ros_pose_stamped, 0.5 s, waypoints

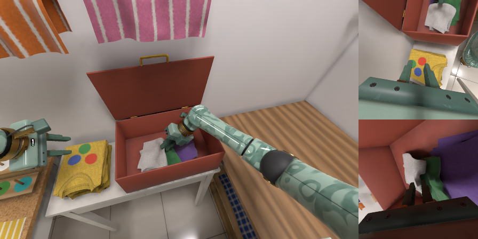R 496 19 71, -11 65 -75, 11 -75 -66, 17. L 423 311 245, 48 -22 -85, -88 -15 -45, 30. Base. Head -6 49. Camera 148 -8 640, 66 -6 -75, -10 -100 0
right_pose: {position: {x: 0.4960, y: 0.0186, z: 0.0711}, orientation: {x: -0.934, y: -0.071, z: 0.030, w: 0.350}}
right_gripper: {position: 0.0166}
left_pose: {position: {x: 0.4227, y: 0.3113, z: 0.2447}, orientation: {x: -0.712, y: 0.647, z: -0.262, w: 0.081}}
left_gripper: {position: 0.0298}
base: {forward: 0.0000, left: 0.0000, turn_left: 0.000}
head: {pan: -0.098, tilt: 0.849}

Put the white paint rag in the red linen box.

right_pose: {position: {x: 0.4990, y: 0.0060, z: 0.1139}, orientation: {x: -0.933, y: -0.071, z: 0.031, w: 0.350}}
left_pose: {position: {x: 0.4227, y: 0.3114, z: 0.2447}, orientation: {x: -0.712, y: 0.647, z: -0.262, w: 0.081}}
base: {forward: 0.0002, left: 0.0001, turn_left: 0.001}
